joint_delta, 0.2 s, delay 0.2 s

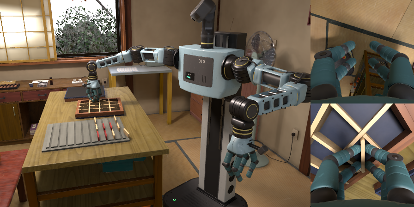R joints 96 88 -114 58 99 -75 42, 344 -689 45, 0 -1 -100, 29 -96 1, 4, tips 18 -9 130, 19 11 132, -19 12 131, -19 -9 131. L joints 56 85 -60 97 -96 87 4, 424 482 89, 0 5 -100, 99 -14 0, 24, tips 19 20 131, 19 -20 131, -19 -20 130, -19 21 131. Torso joints 619. Base. Camera 1133 915 587, -60 -74 -31, -77 63 0

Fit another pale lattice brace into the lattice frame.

R523526528536479450514520t500489500i500510499m500509500r500489500 L500501500501500500500501t500500500i500499500m500500500r500500500 B500500500
